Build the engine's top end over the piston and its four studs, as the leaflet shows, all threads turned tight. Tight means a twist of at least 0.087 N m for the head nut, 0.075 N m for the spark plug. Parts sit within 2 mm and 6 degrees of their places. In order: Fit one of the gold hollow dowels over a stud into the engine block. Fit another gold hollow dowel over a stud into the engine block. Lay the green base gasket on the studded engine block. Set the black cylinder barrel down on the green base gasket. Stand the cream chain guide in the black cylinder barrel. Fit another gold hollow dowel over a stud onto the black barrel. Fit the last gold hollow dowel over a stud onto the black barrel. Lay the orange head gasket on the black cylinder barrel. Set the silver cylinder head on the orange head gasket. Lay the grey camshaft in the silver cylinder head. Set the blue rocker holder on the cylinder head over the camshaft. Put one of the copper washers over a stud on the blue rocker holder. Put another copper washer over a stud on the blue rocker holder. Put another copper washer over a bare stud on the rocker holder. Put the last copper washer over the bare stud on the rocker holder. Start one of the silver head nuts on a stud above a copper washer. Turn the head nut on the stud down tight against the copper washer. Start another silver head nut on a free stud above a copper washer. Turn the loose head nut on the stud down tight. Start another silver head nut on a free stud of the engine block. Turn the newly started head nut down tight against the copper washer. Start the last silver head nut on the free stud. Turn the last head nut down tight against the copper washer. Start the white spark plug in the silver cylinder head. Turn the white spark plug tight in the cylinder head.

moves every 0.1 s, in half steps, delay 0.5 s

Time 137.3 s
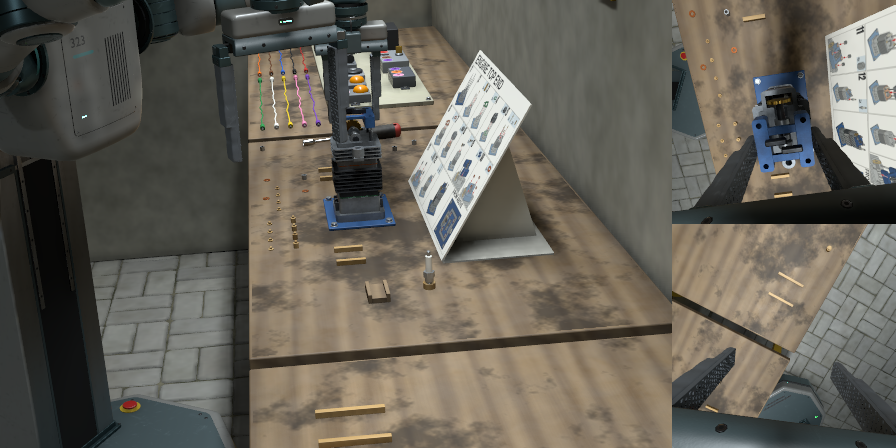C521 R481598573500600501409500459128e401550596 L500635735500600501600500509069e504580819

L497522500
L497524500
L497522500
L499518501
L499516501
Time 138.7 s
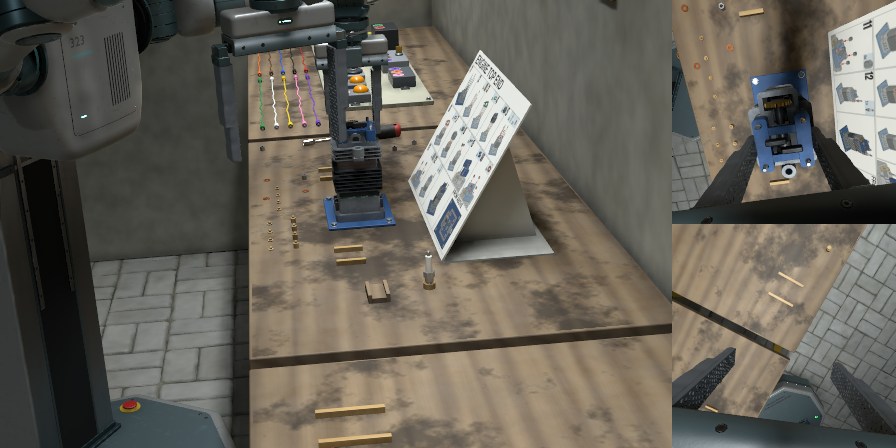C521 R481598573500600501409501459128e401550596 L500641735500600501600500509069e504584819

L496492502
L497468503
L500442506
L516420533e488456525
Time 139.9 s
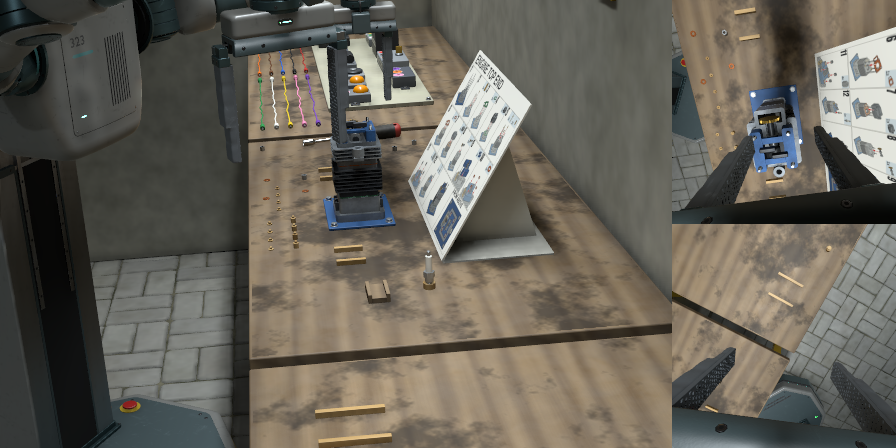C521 R481598573500600501409501459128e401550596 L506628746500600500600500509080e501577827

L566562641500500497460e442522572
L564572637501500499474
L563580633
L560590625
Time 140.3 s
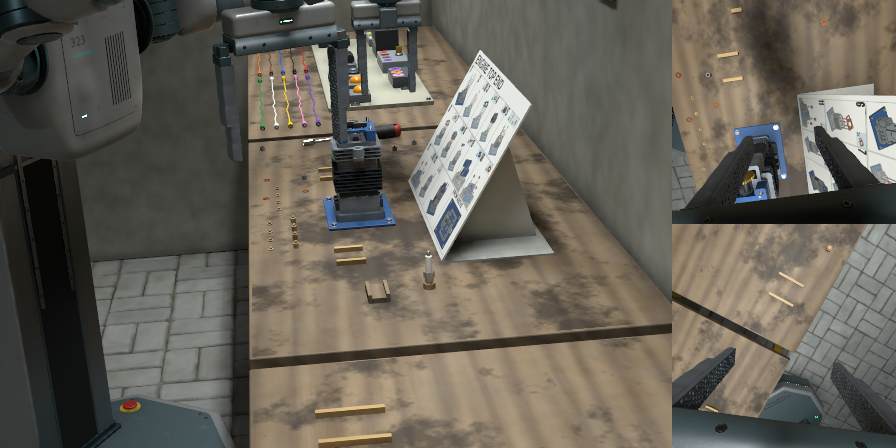C521 R481598573500600501409500459128e401550596 L519632771499600500600501509080e492582847

L556598616
L547604600500500497500
L538604580
L525594555
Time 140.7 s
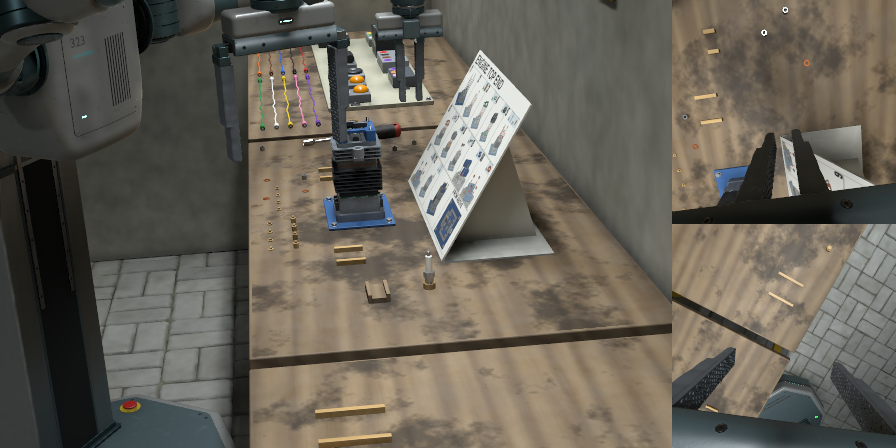C521 R481598573500600501409500459128e401551596 L531643794499600500600501509022e482586861

L516578533
L506556517
L502536507
hold
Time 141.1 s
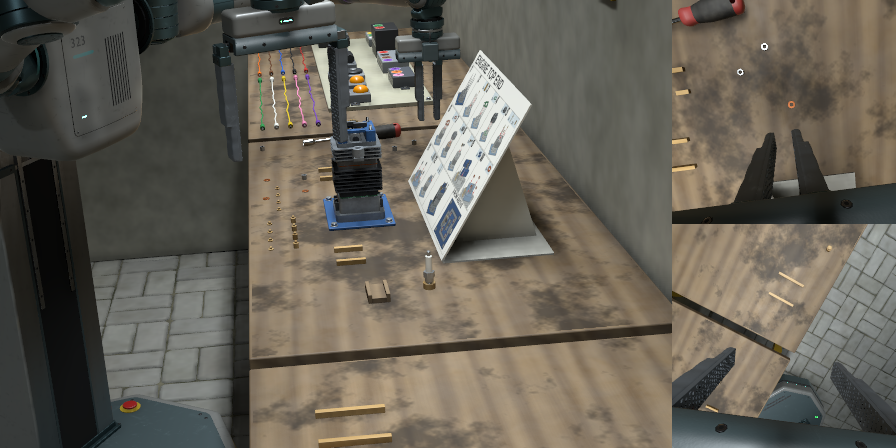C521 R481598573500600501409500459128e401551596 L540660813499600500600501509022e475591867

hold
hold
hold
hold
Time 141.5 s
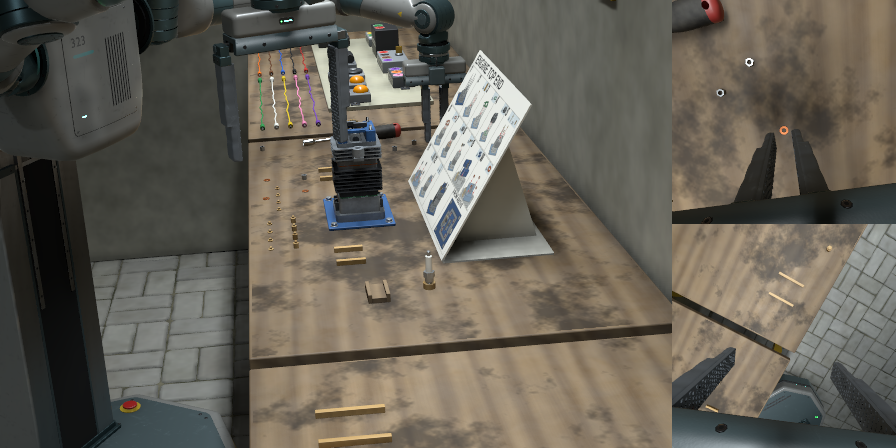C521 R481598573500600501409500459128e401551596 L543673819500600500600500509022e474594868

hold
L497496497
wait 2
L497512497
L497528497
L497536497
L499532499
L497524500
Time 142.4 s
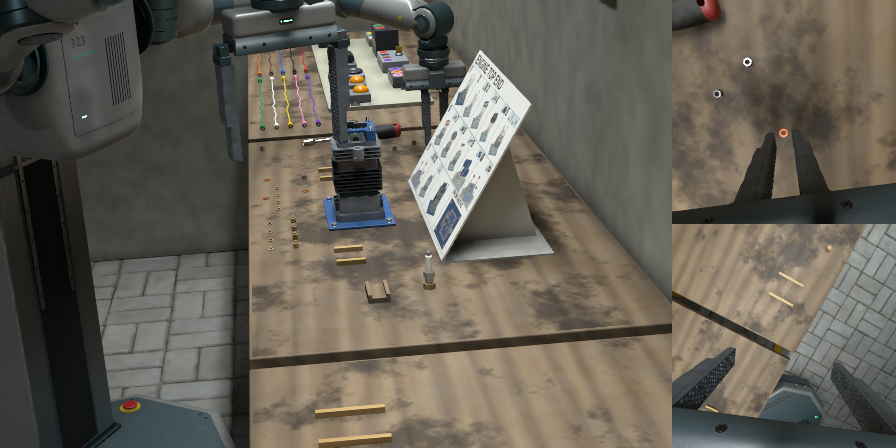C521 R481598573500600501409500459128e401551596 L543675819500600500600500509022e474595868

L497514500
L497506500
hold
hold
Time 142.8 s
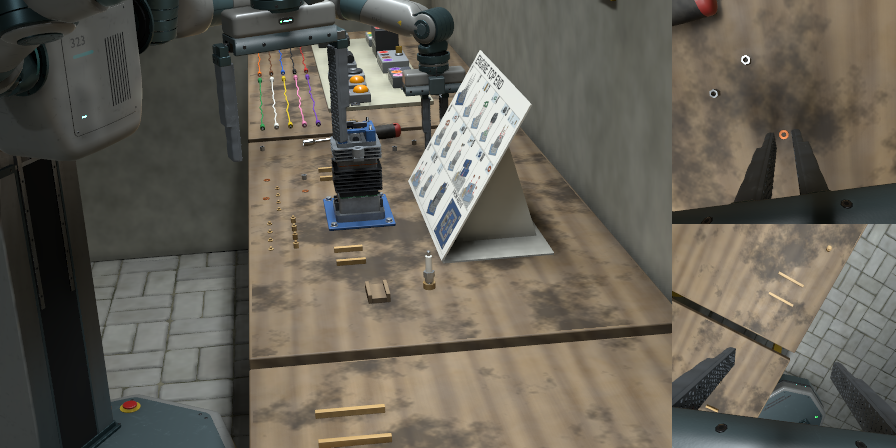C521 R481598573500600501409500459128e401551596 L543678819500600500600500509022e475596868

L499500499500500500478
hold
hold
hold
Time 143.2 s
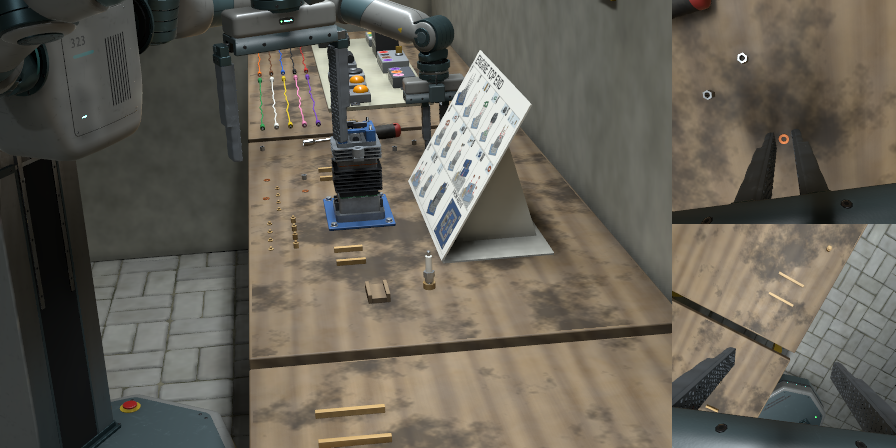C521 R481598573500600501409500459128e401551596 L543682819500600500600500509022e475597868

hold
hold
L496472496
L494440489e504480498
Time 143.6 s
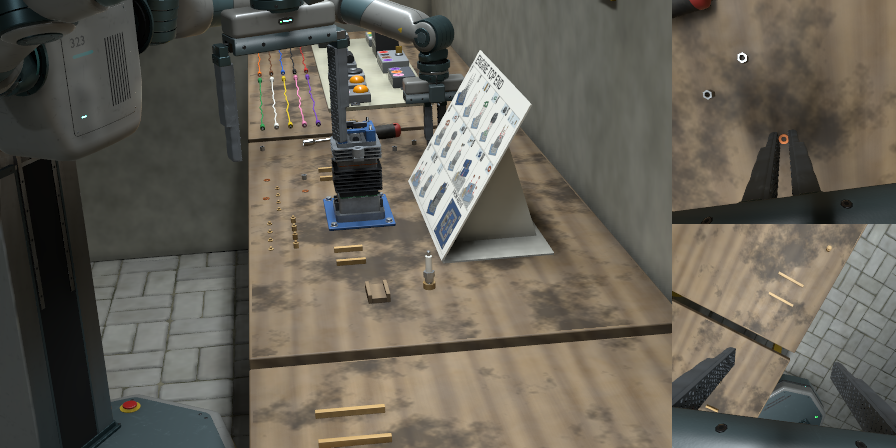C521 R481598573500600501409500459128e401551596 L543682819500600500600500509013e475597867

L487402469
L476380446
L467376421
L460380401
L455390386
L452398375
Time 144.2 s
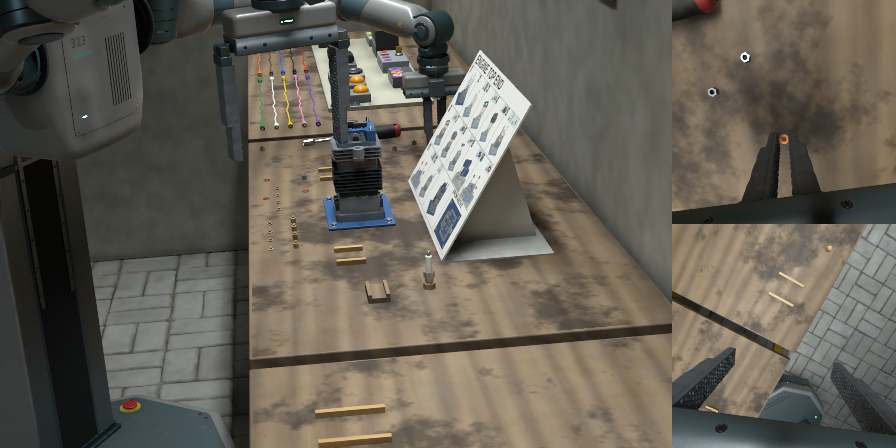C521 R481598573500600501409500459128e401551596 L543677818500600500600500509013e475596868

Re507502504 L449408369e558472436
L447416365e562468426
L444424362
L442430358
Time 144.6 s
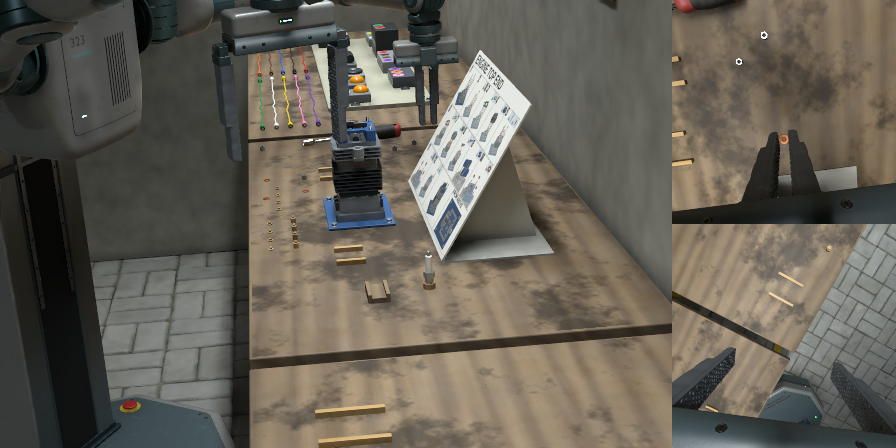C521 R481598573500600501409500459128e401550596 L538657805501600500600499509013e476591866

L442438355
L442444353
L441454351e561468380
L441462351e556470373
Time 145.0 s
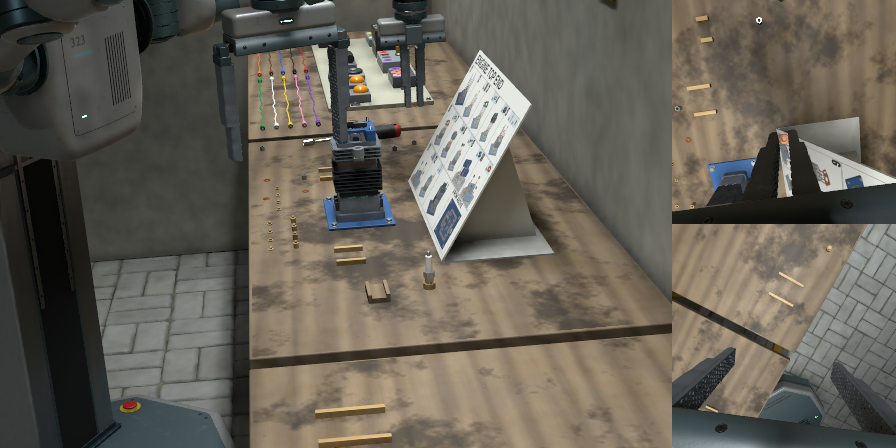C521 R481598573500600501409500459128e401550596 L529642783501600500600499509013e485587857

L444478360e548476376
L449494372e539484386
L459514400e528500409
L470526429
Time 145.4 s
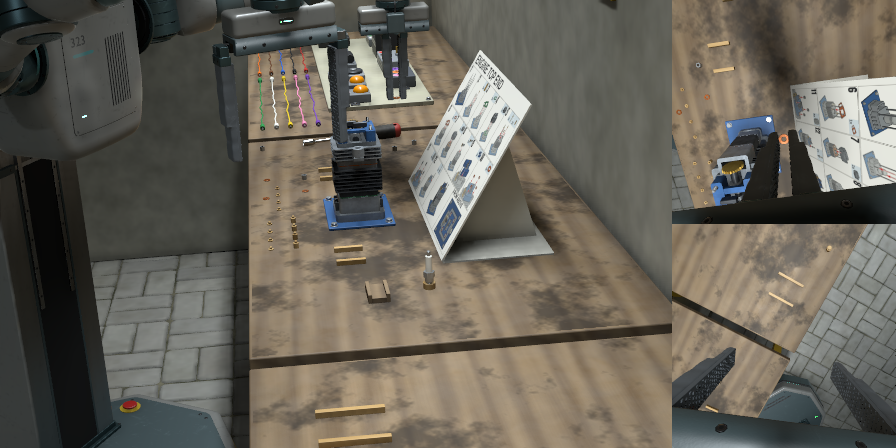C521 R481598573500600501409500459128e401550596 L520631759500600500600499509013e495582841

L483530460
L491526481
hold
L497506500
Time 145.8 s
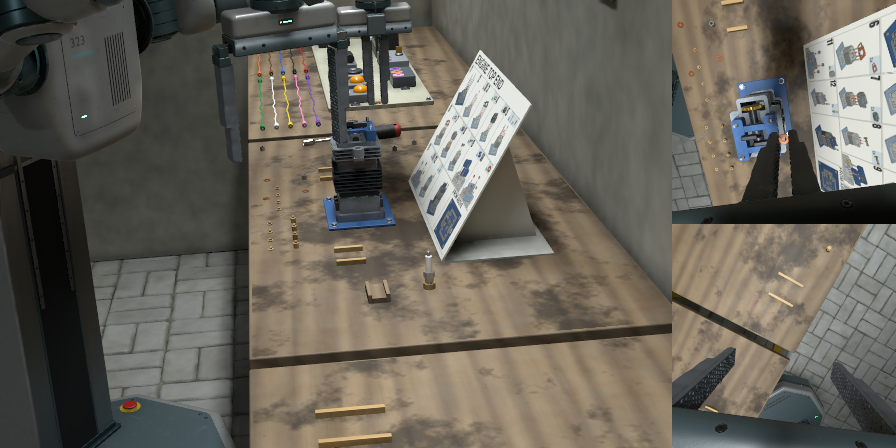C521 R481598573500600501409500459128e401550596 L511628736500600501600500509013e503577821

hold
hold
hold
hold
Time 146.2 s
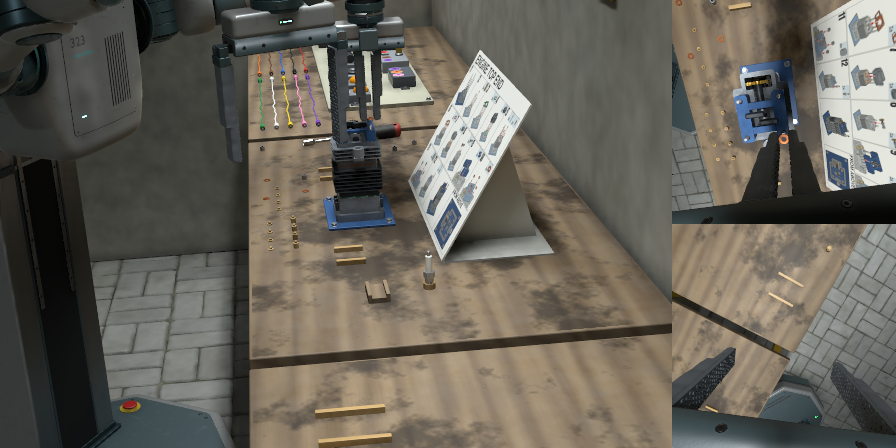C521 R481598573500600501409501459128e401550596 L508633728500600500600500509013e506579812

hold
L499500504
hold
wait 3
L499502501
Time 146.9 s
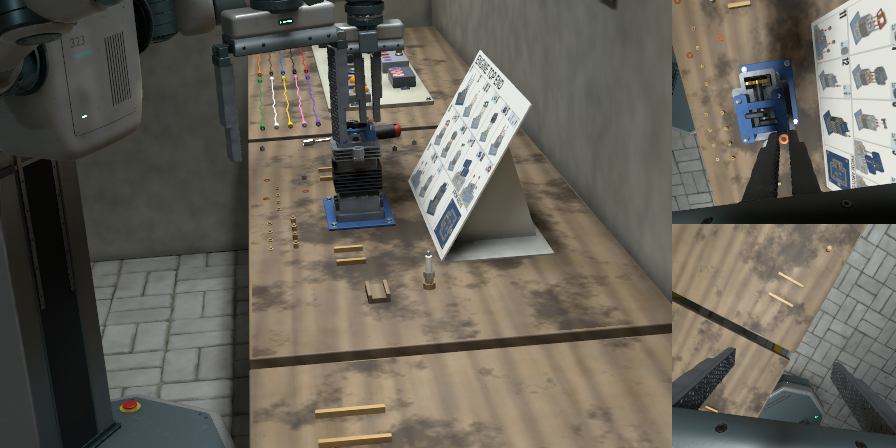C521 R481598573500600501409501459128e401550596 L508634728500600500600500509013e506580812

L499506504
L499510504
L497512503
L499512501
L499512501
L499512501
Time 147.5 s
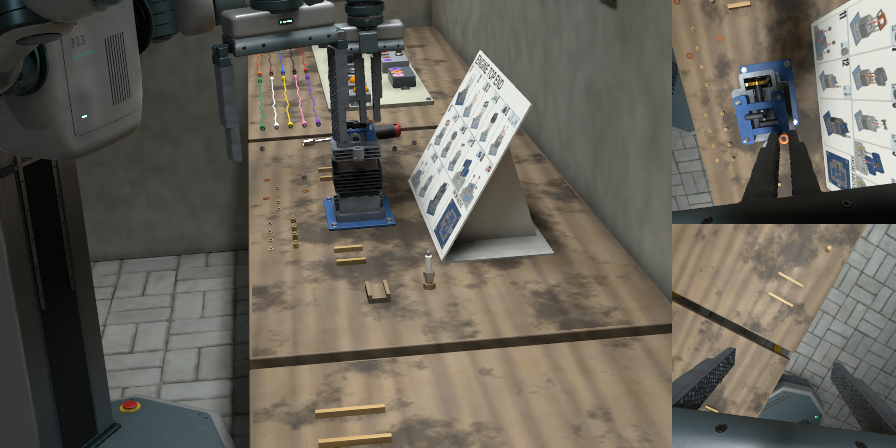C521 R481598573500600501409501459128e401550596 L508634729500600500600500509013e506580813

L499510501
hold
L499502501
hold
